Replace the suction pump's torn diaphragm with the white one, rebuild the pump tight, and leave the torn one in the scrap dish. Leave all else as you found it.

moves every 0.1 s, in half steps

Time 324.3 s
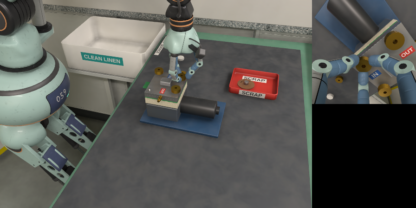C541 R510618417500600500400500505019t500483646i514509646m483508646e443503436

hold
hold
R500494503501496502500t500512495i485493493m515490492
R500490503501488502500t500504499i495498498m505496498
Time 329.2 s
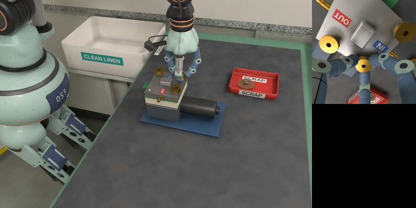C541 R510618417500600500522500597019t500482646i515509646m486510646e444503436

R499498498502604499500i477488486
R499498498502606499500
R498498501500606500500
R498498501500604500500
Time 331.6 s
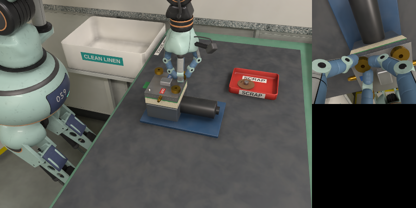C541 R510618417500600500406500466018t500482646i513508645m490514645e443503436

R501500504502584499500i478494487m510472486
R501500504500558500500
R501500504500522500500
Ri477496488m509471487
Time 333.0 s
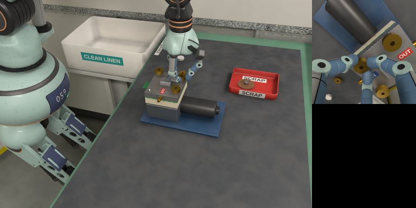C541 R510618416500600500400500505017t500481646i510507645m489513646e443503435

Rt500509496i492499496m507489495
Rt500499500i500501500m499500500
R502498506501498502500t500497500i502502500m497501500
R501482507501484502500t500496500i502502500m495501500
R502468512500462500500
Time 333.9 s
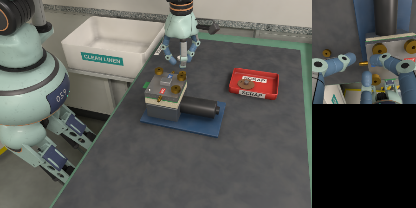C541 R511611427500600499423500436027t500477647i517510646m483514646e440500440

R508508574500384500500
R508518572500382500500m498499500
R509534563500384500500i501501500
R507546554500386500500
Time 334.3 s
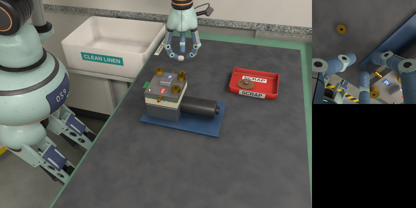C541 R513615442500600499500499400030t500477647i520511646m480512646e443501445

R506554550500386500500
R505558549500382500500
R505558549500382500500
R505556543500384500500
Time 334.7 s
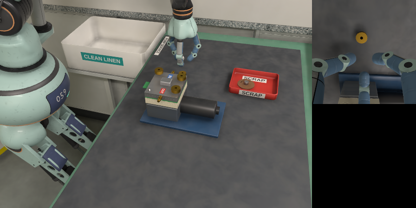C541 R514628453500600499577499437031t500477647i520512646m480512646e449507450

R503550531500386500500
R503540521500392500500
R501522510500432500500
R500506503500476500500
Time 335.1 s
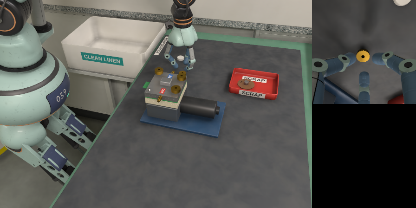C541 R514636458500600500600500504031t500477647i520512646m480512646e454511452

hold
hold
R500520497
R499540496
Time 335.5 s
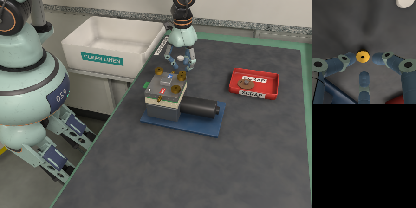C541 R514638458500600500600500505031t500477647i520512646m480512646e455512452

R499540496
R499528498
hold
R500504500
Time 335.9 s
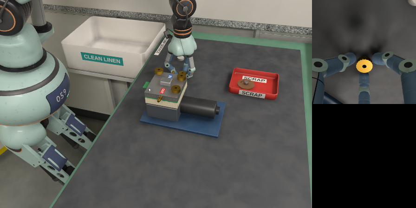C541 R514644458500600500600500505031t500477647i520512646m480512646e458515452

R500500500
hold
Rt500505500i496498500m504497500
hold
Rt500505500i496498500
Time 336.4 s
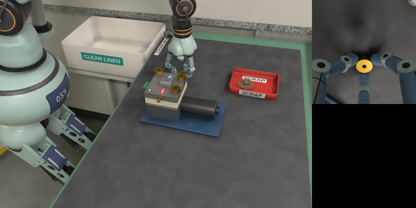C541 R514644458500600500600500505024t500481647i517511646m483510647e458515452

Rt500505500i496497500m504497500
Rt500501500i500499500m501500500
Rt500506497i493495496m508495496
Rt500512493i485491491m515491491
Rt500517491i480488487m520488487
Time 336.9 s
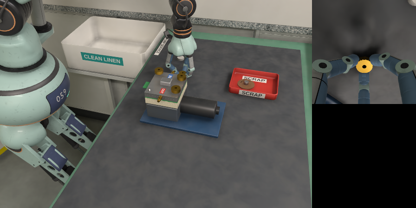C541 R514644458500600500600500505020t500483646i516509646m484509646e458515452

R500496500500498500500t500516492i481489489m519489489
R500476500500480500500t500515493
R499454498500460500500
R493428485500438500500
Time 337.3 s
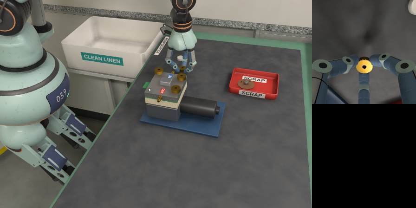C541 R514637457500600500596500526019t500483646i515509646m485509646e455512452

R485410470500420500500
R475406455500412500500
R468412441498410501500
R464424430498412501500
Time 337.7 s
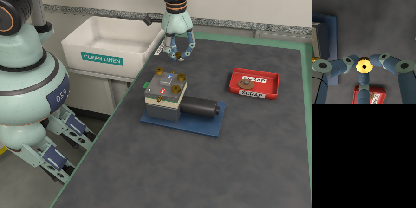C541 R508617446501600500560499580019t500483646i515509646m485509646e442501447

R459434422498410501500
R453460414498408501500
R449484407498408501500
R450496401498410501500
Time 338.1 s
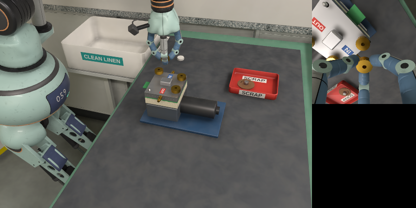C541 R498610427501600501496499600019t500483646i515509646m485509646e431494442

R450500401498412501500
R449506407497410500500
R456510417497412500500
R472520445497424500500
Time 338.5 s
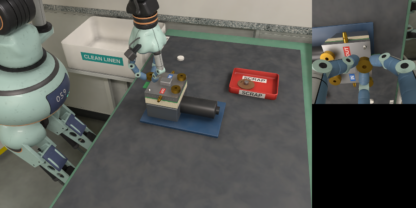C541 R489611409500600501442499581019t500483646i515509646m485509646e427493436

R486528475498438501500
R495520494498464501500
hold
hold
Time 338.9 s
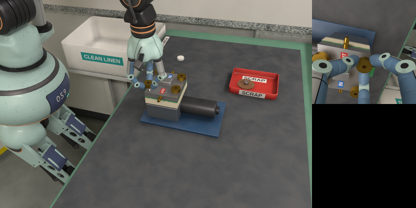C541 R487615406500600501421500561019t500483646i515509646m485509646e429494434

hold
R503500500
R503502500
R502504499
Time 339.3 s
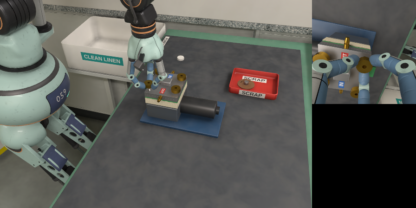C541 R487615406500600500421500561019t500483646i515509646m485509646e429494434

R500506500
R500510500
R500510500
R500508500500508500500
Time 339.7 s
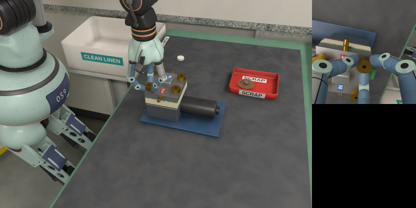C541 R487617406500600500421500562019t500483646i515509645m485509646e430495433

R500506500500544500500
R500504500500584500500
R500504500500602500500
R500502500500604500500
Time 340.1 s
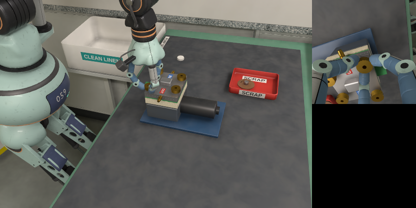C541 R487618406500600500471500596019t500483646i516509645m485509646e431495433

R500502500500604500500
R500502500500604500500
R500502500500606500500
R500502500502608499500
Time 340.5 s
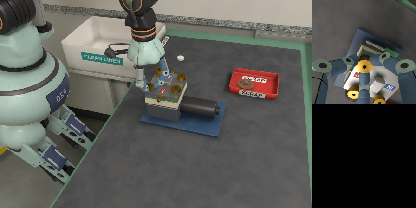C541 R487618406500600500548500588019t500483646i516509646m485509646e430495433

R500502500502606499500
R502500499500606500500t500515492i481491489
R503502500501604502500
R503502500502604499500
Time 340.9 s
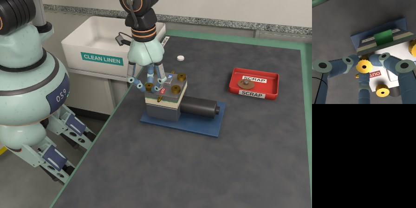C541 R487618406500600500596500527019t500483646i516509645m485509646e431495433

R502502499502606499500
R502502499500604500500
R503500500500606500500
R503500500502606499500
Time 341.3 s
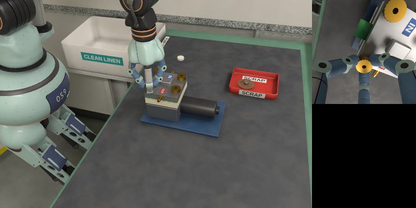C541 R487618406500600500587500450019t500483646i515509645m485509646e431495433

R502502499502606499500
R502502499500604500500
R502502499499604498500
R502502499499606498500
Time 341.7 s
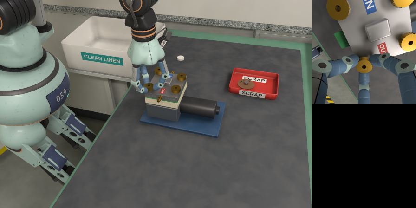C541 R487618406500600499525500403019t500483646i515509645m485509646e430495433

R502502499500604500500
R502502499502606499500
R502502499502606499500
R502500499500606500500
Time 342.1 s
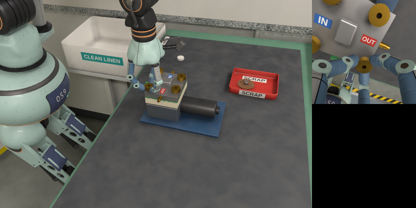C541 R487618406500600500449500414019t500483646i515509645m485509646e431495433

R502502499500604500500
R502502499500606500500
R500502497500606500500
R502502499500606500500
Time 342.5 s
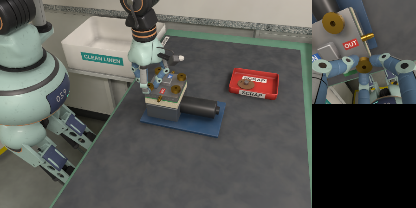C541 R487618406499600500403500477019t500483646i515509645m485509646e431495433

R502502499499606498500
R499502498499576498500
R500502500500534500500
hold
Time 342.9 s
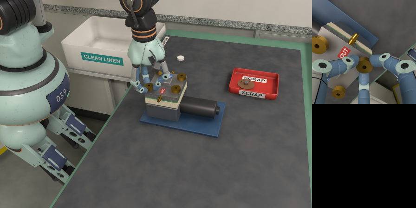C541 R487618406500600500402500522019t500483646i515510645m485509646e431495433

hold
R499502498500496500500t500511495i487493494m513491493
R499502498500488500500t500503499i496498499m504497499
R499500498500450500500t500499500i501501500m499501500
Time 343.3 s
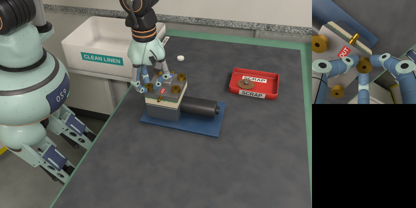C541 R487618406500600500401500514020t500482646i515510646m483508646e431495433

R500500500500410500500t500497500i503501500m498502500
R500502500500392500500t500497499
R500502500500390500500i502501500
R498500501500388500500t500499500i501500500
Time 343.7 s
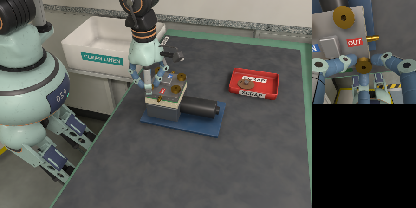C541 R487618406500600500421500439026t500479645i518511646m482510646e431495433

R500498500499390498500t500499501i501500500m499501500
R500498500499390498500t500499501i501500500
R500500500498388501500t500498500i502500500m498501500
R500500500498390501500i502500501
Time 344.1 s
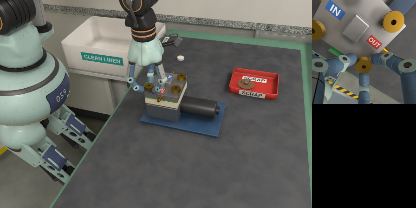C541 R487618406500600500493500400029t500478646i519511646m481511646e430495433

R500500500500392500500t500499500
R500498500500390500500
R500498500500390500500
R500500500500388500500
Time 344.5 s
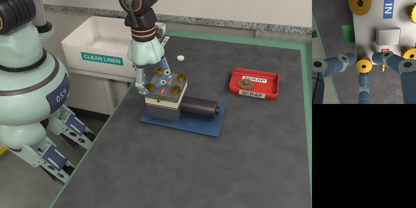C541 R487618406500600500569500428030t500477646i520511647m480512646e430495433

R500500500498390501500
R500500500498392501500
R500500500500390500500
R500500500500388500500
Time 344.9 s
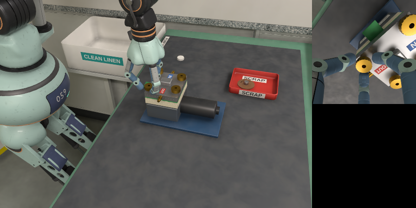C541 R487618406500600500600500503030t500477646i520511647m480512646e430495433

R500498500500390500500
R500498500498392501500
R500500500498388501500
R500500500500388500500
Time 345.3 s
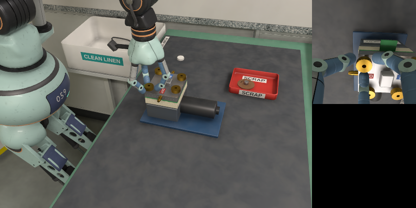C541 R487617406500600500565500576030t500477646i520511647m480512646e430495433

R500500500500388500500
R500500500500390500500
R500500500500390500500
R500498500499390498500
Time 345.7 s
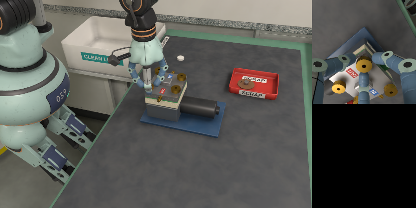C541 R487617406500600501488499599030t500477646i520511647m480512646e430495433

R500498500499390498500
R500500500498388501500
R500500500498398501500
R500500500500436500500
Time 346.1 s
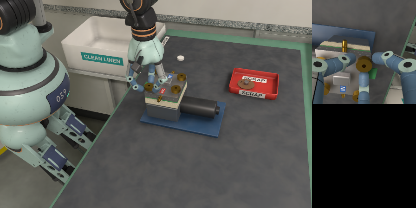C541 R487617406500600500422500563030t500477646i520511647m480512646e430495433

hold
hold
hold
Rt500504500i495498500m504498500
R500500500500502500500
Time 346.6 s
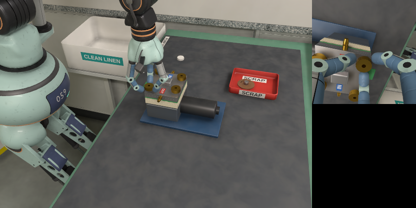C541 R487617406500600500420500560029t500478646i520511647m480511646e430495433

R500500500500504500500t500504500i495498500
R500500500500512500500t500504500i495497500m504498500
R500500500500550500500t500501500i498499499m501499500
R500500500500588500500t500506497i491495495m508495496
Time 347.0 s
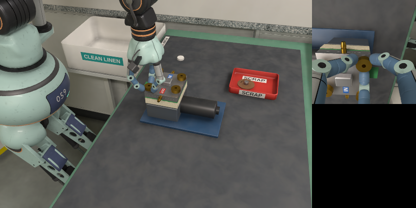C541 R487617406500600500431500573022t500481647i516509648m483510647e430495433

R500500500500606500500t500512494i483491490m515490491
R502500499500610500500t500516492i479489487m520488488
R502500499502612499500i480489488
R500500500502610499500t500514493m518488489
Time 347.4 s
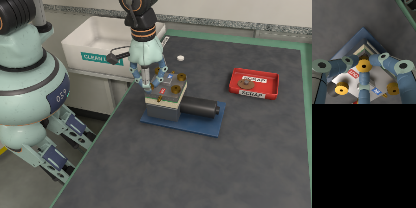C541 R487617406500600500516500599019t500483646i515509646m485510646e430495433

R500498500500610500500
R502498499500610500500
R502500499500612500500
R500500500500612500500
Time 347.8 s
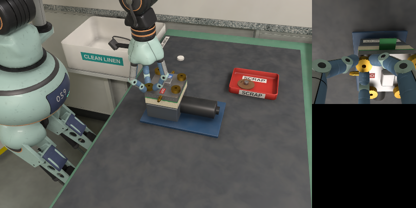C541 R487617406500600500584500554019t500482646i515509646m485509646e430495433

R502498499502612499500
R500498497502608499500
R499500498500610500500
R500500500500610500500
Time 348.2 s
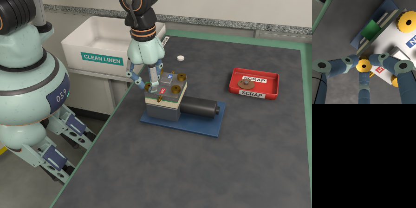C541 R487617406500600500599500485019t500482646i515508646m485509646e430495433

R500498500502610499500
R499498498502610499500
R499500498500610500500
R500500500500610500500
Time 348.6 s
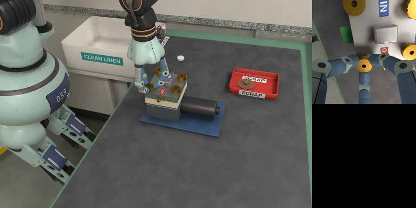C541 R487617406500600500547500412019t500482646i515508646m485509646e430495433

R500498500500610500500
R499498498502612499500
R499500498502610499500
R500500500500610500500
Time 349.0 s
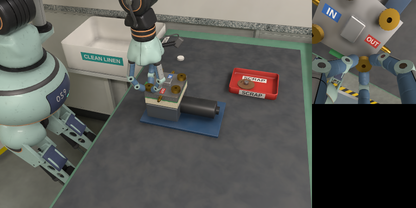C541 R487617406500600500466500406019t500482646i515508646m485509646e430495433

R500500500500610500500i480491488
R500500500500612500500
R500498500500610500500
R500498500500610500500
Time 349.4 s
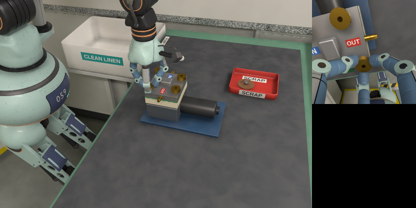C541 R487617406500600500407500462019t500482646i514509646m484509646e430495433

R500500500502608499500
R500500500502604499500
R500498500500564500500
R500498500500522500500
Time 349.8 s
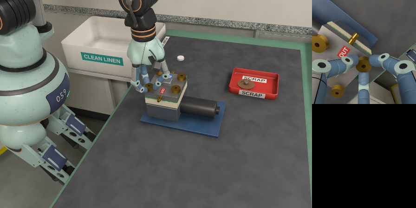C541 R487618406500600500402500519019t500482646i514509646m484509646e430495433

hold
hold
R500500500498498501500t500507497i490494495m510494495
R500500500498488501500t500501500i499500500m501500500
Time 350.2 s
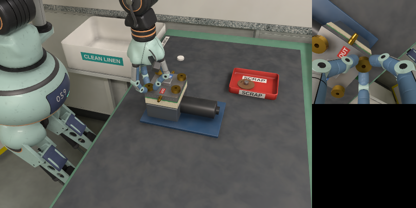C541 R487618406500600500402500520020t500482646i514509646m484509646e430495433

R500498500500450500500t500498500i502501500m498501500
R500500500500410500500t500496500i503502500m497502500
R500500500500394500500
R500500500500390500500
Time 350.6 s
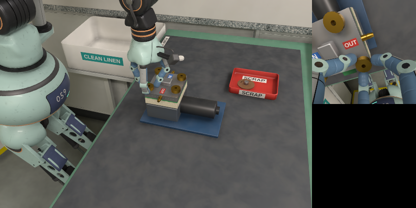C541 R487617406500600500406500465026t500478646i517511646m481510646e430495433

R500500500500390500500i502501500
R500500500500390500500i503500500m499501500
R500500500500390500500t500499500
R500500500498390501500
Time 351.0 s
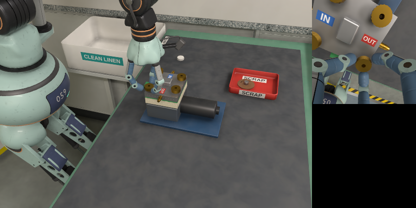C541 R487617406500600500472500404030t500477646i520511646m480511646e430495433

R500500500498388501500
R500500500500388500500
R500500500500390500500
R500500500500390500500
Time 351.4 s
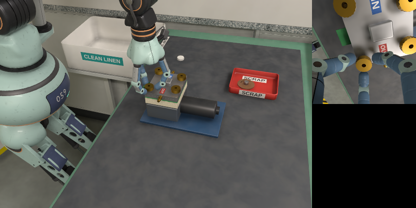C541 R487617406500600500553500415030t500477646i520511646m480511646e430495433

R500500500500388500500
R500500500500390500500
R500500500500390500500
R500500500500390500500
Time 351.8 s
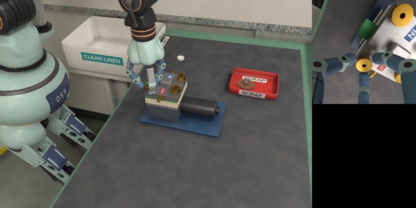C541 R487617406500600500598500482030t500477646i520511646m480511646e430495433

R500500500498388501500
R500500500498390501500
R500500500500390500500
R500500500500390500500
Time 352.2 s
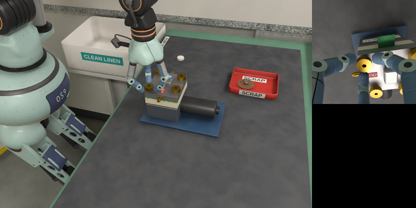C541 R487617406500600500579500561030t500477646i520511646m480511646e430495433

R500500500500390500500
R500500500500390500500
R500500500499390498500
R500500500499390498500
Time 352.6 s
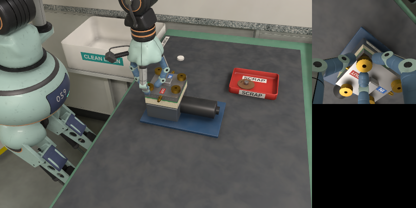C541 R487617406500600500508500600030t500477646i520511646m480511646e430495433

R500500500498390501500
R500500500498390501500
R500500500500390500500
R500500500500396500500
